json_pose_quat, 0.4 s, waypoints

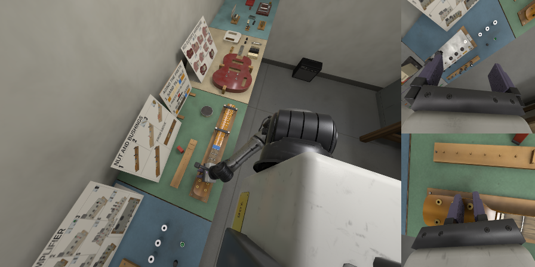R 225 -170 71, 60 16 -79, 27 -96 0, 21. L 293 376 534, 25 -16 -95, -74 -67 -8, 94. Base. Head -69 66. Camera 182 -56 889, 15 -39 -91, -93 -36 0
{"right": {"position": [0.225, -0.170, 0.071], "rotation": [0.044, -0.936, -0.127, -0.324], "gripper": 0.021}, "left": {"position": [0.293, 0.376, 0.534], "rotation": [0.023, 0.901, -0.405, 0.151], "gripper": 0.094}, "base": [0.000, 0.000, 0.000], "head": [-1.199, 1.144]}

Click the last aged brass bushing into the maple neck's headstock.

{"right": {"position": [0.227, -0.170, 0.076], "rotation": [0.043, -0.938, -0.127, -0.321], "gripper": 0.000}, "head": [-1.197, 1.144]}
